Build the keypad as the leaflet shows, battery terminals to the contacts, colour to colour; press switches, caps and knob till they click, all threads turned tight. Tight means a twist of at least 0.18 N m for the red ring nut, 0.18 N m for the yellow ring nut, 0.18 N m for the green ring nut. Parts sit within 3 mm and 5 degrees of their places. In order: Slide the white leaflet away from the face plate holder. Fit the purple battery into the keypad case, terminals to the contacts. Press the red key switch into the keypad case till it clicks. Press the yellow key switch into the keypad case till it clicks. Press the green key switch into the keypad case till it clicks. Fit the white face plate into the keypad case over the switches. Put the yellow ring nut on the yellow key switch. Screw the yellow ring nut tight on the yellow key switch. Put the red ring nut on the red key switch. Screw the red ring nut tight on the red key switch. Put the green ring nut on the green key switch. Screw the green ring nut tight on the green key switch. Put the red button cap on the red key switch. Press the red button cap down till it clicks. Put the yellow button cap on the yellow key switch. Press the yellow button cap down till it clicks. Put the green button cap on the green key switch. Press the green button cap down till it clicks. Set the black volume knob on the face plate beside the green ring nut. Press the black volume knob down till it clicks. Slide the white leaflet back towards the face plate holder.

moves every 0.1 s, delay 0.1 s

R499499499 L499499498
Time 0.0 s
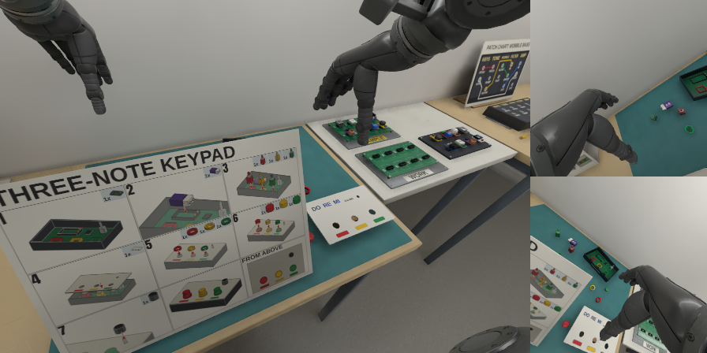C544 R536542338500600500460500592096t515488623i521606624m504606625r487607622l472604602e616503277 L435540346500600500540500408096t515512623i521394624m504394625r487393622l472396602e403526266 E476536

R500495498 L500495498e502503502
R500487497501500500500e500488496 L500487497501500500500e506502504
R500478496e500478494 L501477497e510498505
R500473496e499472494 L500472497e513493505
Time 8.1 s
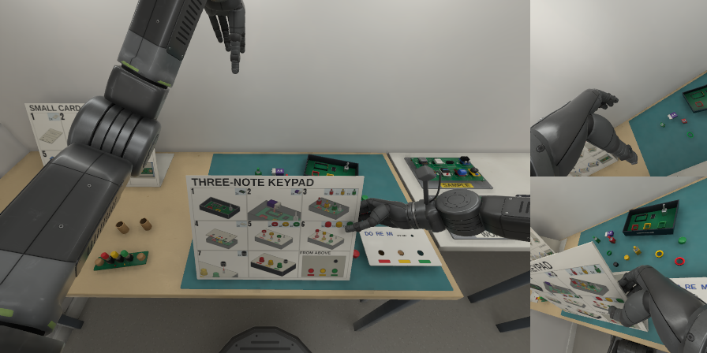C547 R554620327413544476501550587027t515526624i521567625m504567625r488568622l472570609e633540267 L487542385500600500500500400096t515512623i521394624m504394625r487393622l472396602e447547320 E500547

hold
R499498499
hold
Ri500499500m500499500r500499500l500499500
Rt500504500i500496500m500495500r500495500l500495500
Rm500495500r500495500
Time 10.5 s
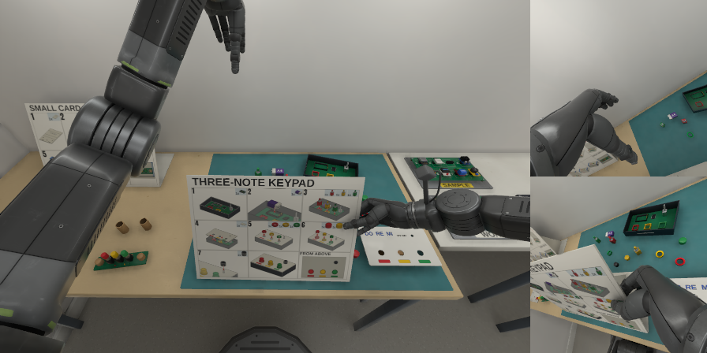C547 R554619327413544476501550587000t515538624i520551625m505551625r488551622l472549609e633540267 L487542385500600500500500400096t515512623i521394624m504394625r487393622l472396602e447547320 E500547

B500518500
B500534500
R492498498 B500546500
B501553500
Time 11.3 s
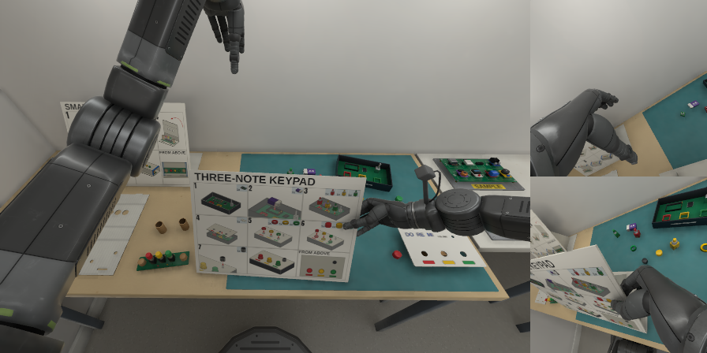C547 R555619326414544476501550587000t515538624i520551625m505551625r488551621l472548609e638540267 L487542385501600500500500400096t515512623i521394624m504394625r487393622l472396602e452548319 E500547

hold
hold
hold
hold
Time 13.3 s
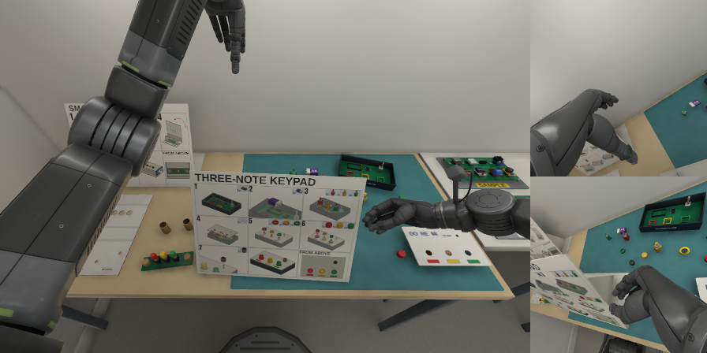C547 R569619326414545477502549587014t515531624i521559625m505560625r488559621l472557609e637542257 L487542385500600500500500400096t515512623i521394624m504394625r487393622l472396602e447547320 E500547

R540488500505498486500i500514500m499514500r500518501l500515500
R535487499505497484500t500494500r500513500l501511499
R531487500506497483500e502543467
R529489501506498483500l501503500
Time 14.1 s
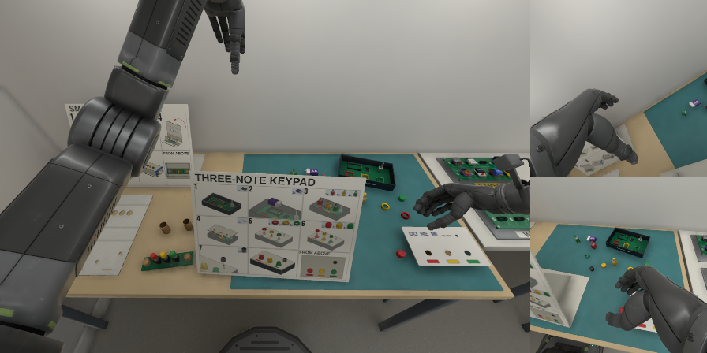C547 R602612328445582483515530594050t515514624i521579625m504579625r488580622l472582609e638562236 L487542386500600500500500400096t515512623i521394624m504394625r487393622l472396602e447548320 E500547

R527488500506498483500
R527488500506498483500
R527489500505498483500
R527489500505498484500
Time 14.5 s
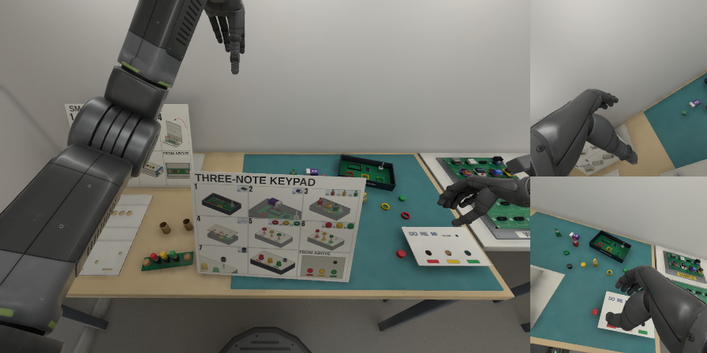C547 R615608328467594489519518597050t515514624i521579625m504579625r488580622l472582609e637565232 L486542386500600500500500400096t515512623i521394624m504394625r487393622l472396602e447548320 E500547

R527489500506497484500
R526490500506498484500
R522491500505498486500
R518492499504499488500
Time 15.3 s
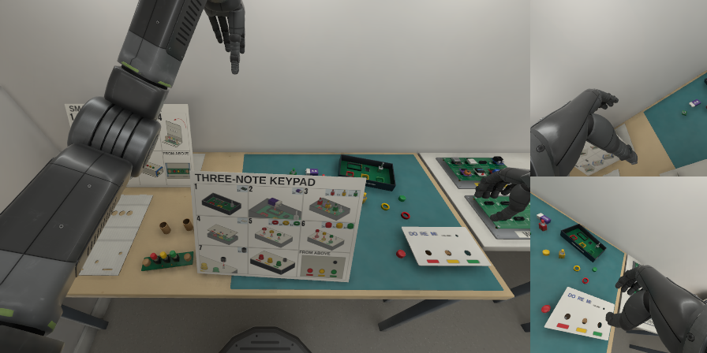C547 R633603329500600500517500599050t515514624i521579625m504579625r488580622l472582609e636570229 L487542386500600500500500400096t515512623i521394624m504394625r487393622l472396602e447548320 E500547

hold
hold
hold
B499497506
B498492518
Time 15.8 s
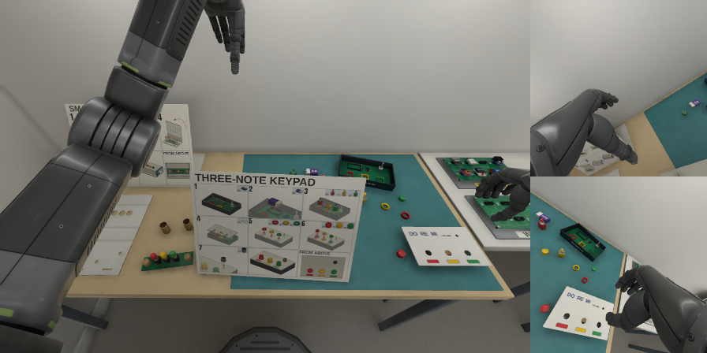C547 R633603329500600500517500598050t515514624i521579625m504579625r488580622l472582609e636570228 L486542386500600500500500400096t515512623i521394624m504394625r487393622l472396602e447548320 E500547

B497486531
R501499499 B496480542
B495475552
B494471560
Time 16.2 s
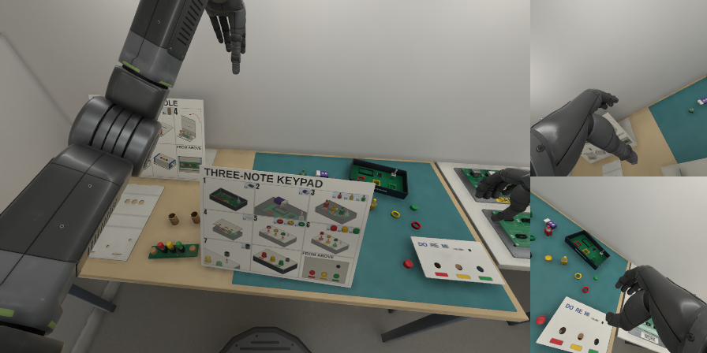C547 R634603329500600500517500598050t515514624i521579625m504579625r488580622l472582609e635570226 L487542386500600500500500400096t515512623i521394624m504394625r487393622l472396602e448548321 E500547

B494468568
B494466573
B493464576
B493464575
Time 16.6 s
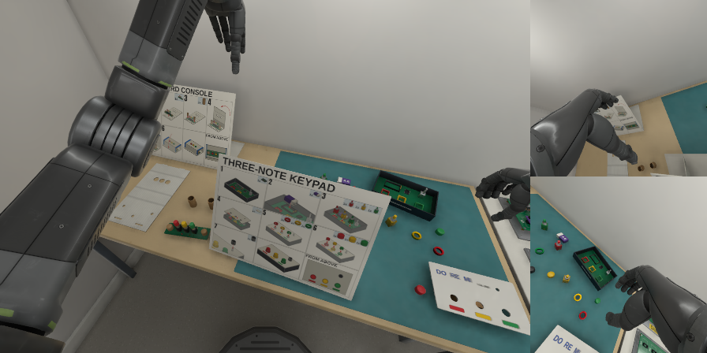C547 R633603329500600500517500598050t515514624i521579625m504579625r488580622l472582609e634570225 L487542386500600500500500400096t515512623i521394624m504394625r487393622l472396602e448548322 E500547

B494465573
B494466571
B494470565
B495473557
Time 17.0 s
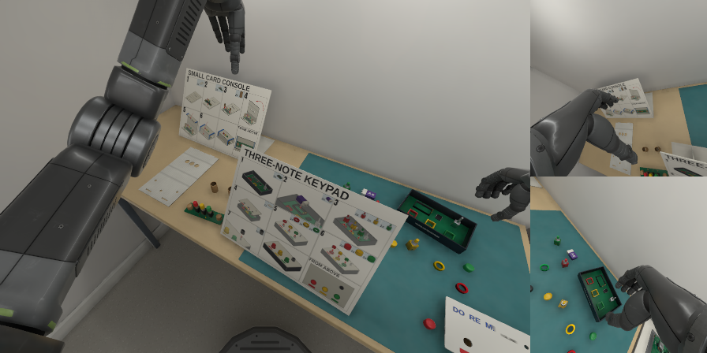C547 R633603329500600500517500598050t515514624i521579625m504579625r488580622l472582609e634570226 L486542386500600500500500400096t515512623i521394624m504394625r487393622l472396602e447548322 E500547

B496477548
B496483537
B497489526
B499494513
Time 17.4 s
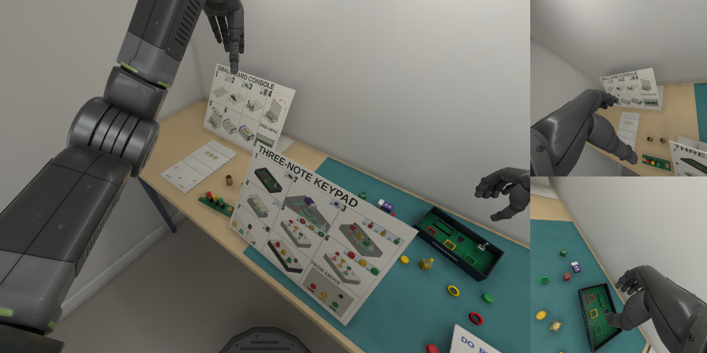C547 R633603329500600500517500599050t515514624i521579625m504579625r488580622l472582609e635570229 L486542386500600500500500400096t515512623i521394624m504394625r487393622l472396602e446548320 E500547

hold
hold
hold
hold
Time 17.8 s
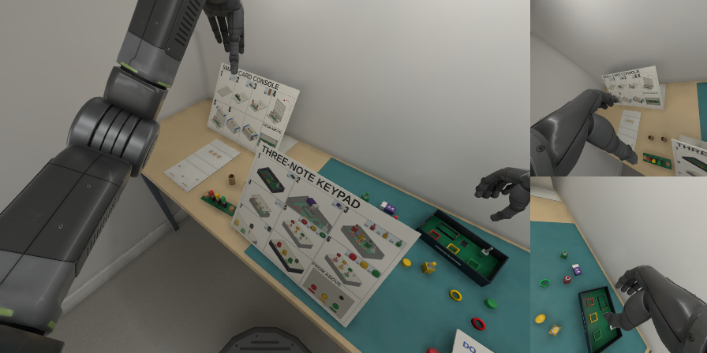C547 R633603329500600500517500599050t515514624i521579625m504579625r488580622l472582609e636570229 L486542386500600500500500400096t515512623i521394624m504394625r487393622l472396602e447548320 E500547

hold
hold
hold
hold
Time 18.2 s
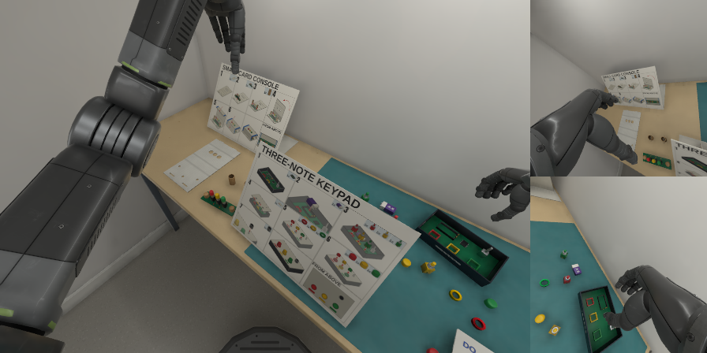C547 R633603329500600500517500598050t515514624i521579625m504579625r488580622l472582609e636570229 L487542386500600500500500400096t515512623i521394624m504394625r487393622l472396602e447548320 E500547

L498499499 E497500
E479503
E449508
E417512
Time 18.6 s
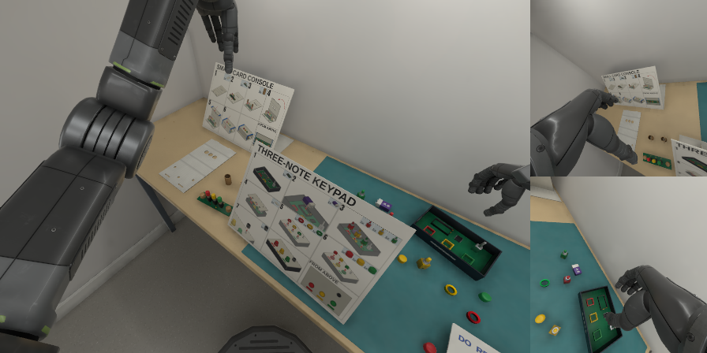C547 R629603335500600500513500599050t515514624i521579625m504579625r488580622l472582609e636570235 L480542385500600500505500400096t515512623i521394624m504394625r487393622l472396602e443548317 E497547

E396515
E393516
E411514
E443509
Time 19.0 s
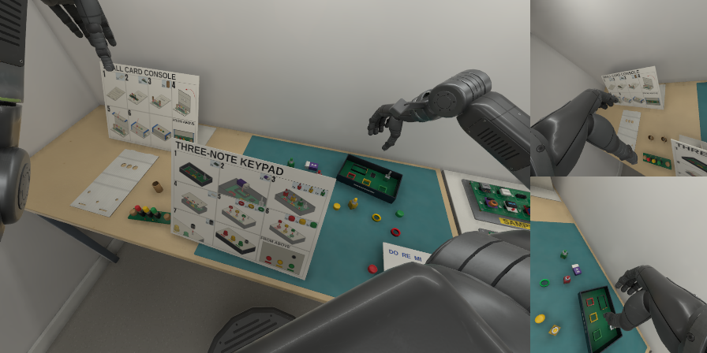C550 R584602375500600500476500597050t515514624i521579625m504579625r488580622l472582609e627569284 L427541367500600500540500409096t515512623i521394624m504394625r487393622l472396602e417547291 E476550

hold
hold
hold
hold
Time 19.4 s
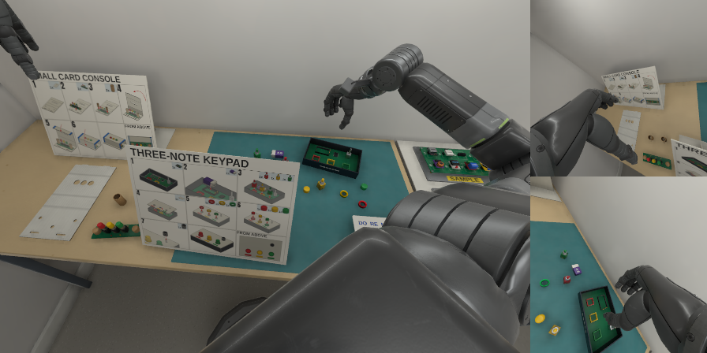C552 R554601388500600500458500591050t515514624i521579625m504579625r488580622l472582609e615568308 L402541350500600500558500418096t515512623i521394624m504394625r487393622l472396602e407546274 E465552

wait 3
Rt500497501i500504501m500495498r500499500
Rt500489501i498513501m501482489r500487496l501493500
Rt500481500i496521500m501470471r501469479l503475492
Rt500478498i495521497m502471458r502463456l506460473
Rm501485465r502476453l505467457
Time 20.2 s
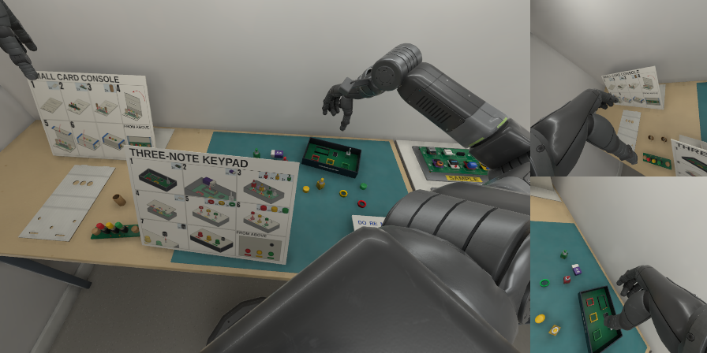C552 R554601388500600500457500591058t515504626i519593627m505560612r488564615l474571608e614568308 L402541350500600500558500418096t515512623i521394624m504394625r487393622l472396602e407546274 E465552

Rt500492498m500495483r501492472l503484463
Rm501499492
Rr500500498
Rr500500498l501500498
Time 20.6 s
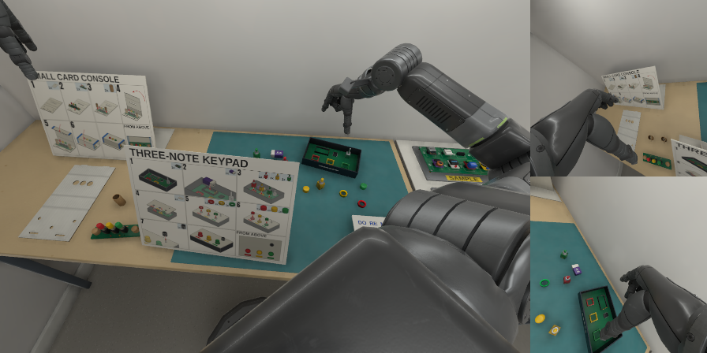C552 R554601388500600500457500591070t515488623i515602625m506544578r490540571l479538564e614568308 L402541350500600500558500418096t515512623i521394624m504394625r487393622l472396602e407546274 E465552

Rr500500498l500500498
Rr500500498
R500502499500498500500r500500498l500500498
R502509498500494500500
R504517497500489500500r500501499
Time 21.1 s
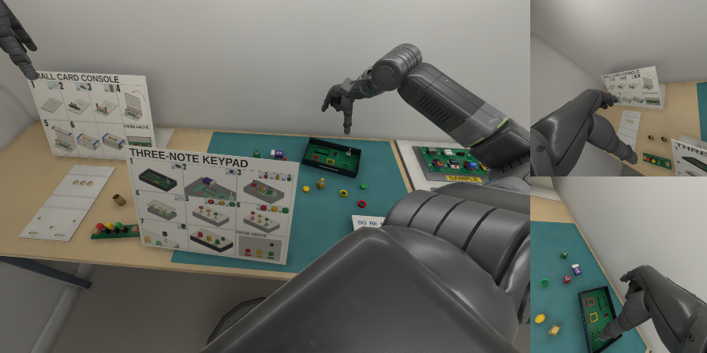C552 R554602389500600500456500590070t515488623i515603625m507544575r490540568l479539561e614568308 L402541350500600500558500418096t515512623i521394624m504394625r487393622l472396602e407546274 E465552

R505525497500485500500r500501499
R506530497501482500500
R506531497501481500500
R506531497500480500500
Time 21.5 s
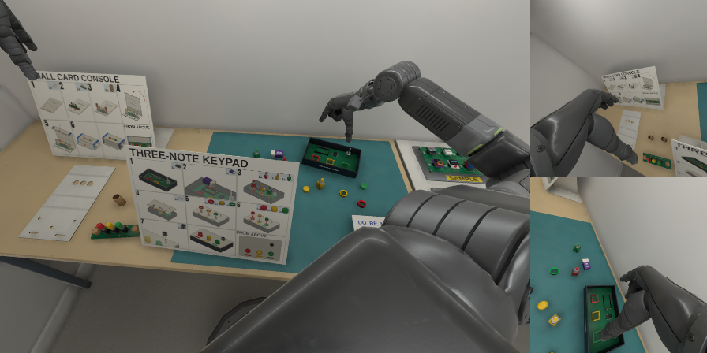C552 R556612388500600500439500579070t515488623i515603625m507544575r490540566l479539560e615572305 L402541350500600500558500418096t515512623i521394624m504394625r487393622l472396602e407546274 E465552

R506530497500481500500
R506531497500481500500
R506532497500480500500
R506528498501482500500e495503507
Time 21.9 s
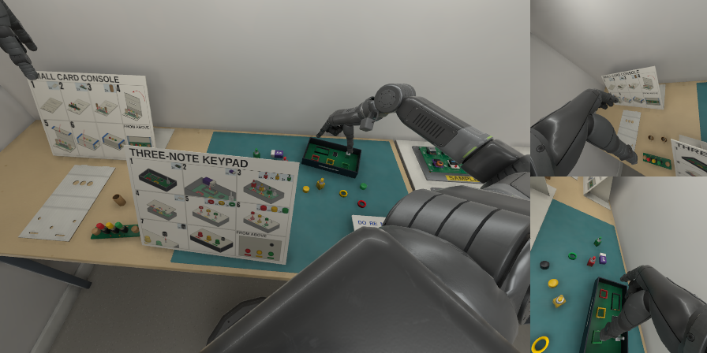C552 R559626387500600499420500559070t515488623i515603625m507544575r490540566l479539560e614574305 L402541350500600500558500418096t515512623i521394624m504394625r487393622l472396602e407546274 E465552

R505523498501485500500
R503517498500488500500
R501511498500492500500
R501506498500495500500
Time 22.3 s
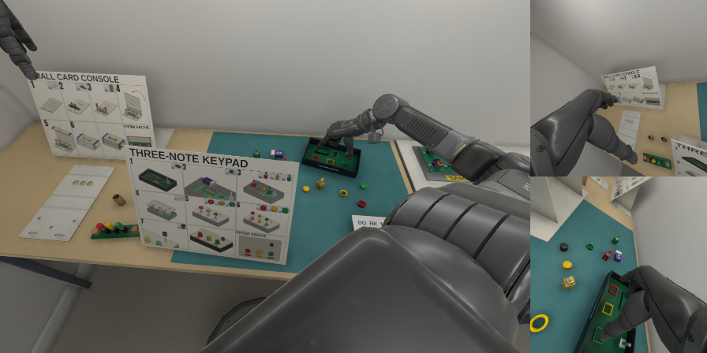C552 R561637387500600500408500540070t515488623i515603625m507544575r490540566l479539560e611576309 L402541350500600500558500418096t515512623i521394624m504394625r487393622l472396602e407546274 E465552

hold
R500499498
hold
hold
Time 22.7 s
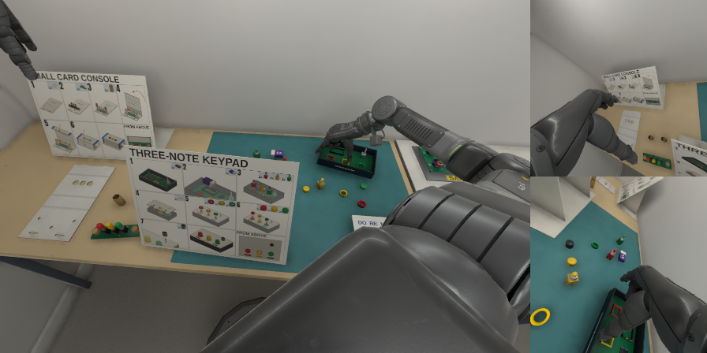C552 R562639386500600500407500535070t515488623i515603625m507543575r490540566l479539560e610577309 L402541350500600500558500418096t515512623i521394624m504394625r487393622l472396602e407546274 E465552

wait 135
R511497499
R523496498
R530496498501501500500
R529497498
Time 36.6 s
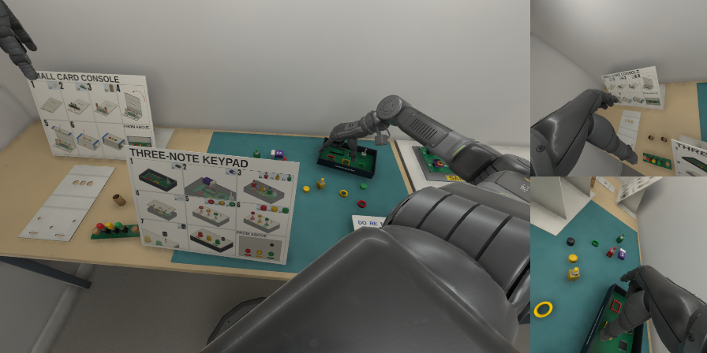C552 R566638386500600500407500536070t515488623i515603625m507543575r490540566l479539560e611577308 L402541350500600500558500418096t515512623i521394624m504394625r487393622l472396602e407546274 E465552

R522500498
R514502498
R506501499
hold
